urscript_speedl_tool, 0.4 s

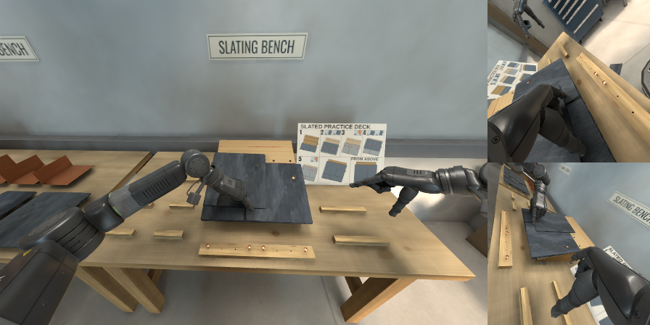R 370 351 332, -23 95 21, -70 -31 64, 72, tips 15 -12 123, 15 106 124, 6 44 75, -10 40 66, -22 38 60. L -34 449 382, 0 99 14, -100 0 4, 72, tips 14 13 122, 16 -105 124, 6 -43 74, -10 -40 67, -21 -39 60. Base. Head 3 28. Camera 1332, 0 56 83, 100 1 0

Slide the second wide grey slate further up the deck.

speedl(in_tool([0.000, 0.001, 0.000, 0.00, 0.00, 0.00]), a=5) # right
rq_move(65) # right
set_thumb([0.000, 0.000, 0.000]) # right
set_index([0.000, 0.000, 0.000]) # right
set_middle([0.000, 0.000, 0.000]) # right
set_ring([0.000, 0.000, 0.000]) # right
set_little([0.000, 0.000, 0.000]) # right
speedl(in_tool([-0.080, 0.002, -0.013, 0.00, 0.01, 0.00]), a=5) # left
rq_move(64) # left
set_thumb([-0.002, -0.002, 0.000]) # left
set_index([-0.003, -0.001, 0.000]) # left
set_middle([0.000, 0.000, 0.000]) # left
set_ring([0.000, 0.000, 0.000]) # left
set_little([0.000, 0.000, 0.000]) # left
set_base([0.002, 0.000, -0.001])
set_head([0.00, 0.00])
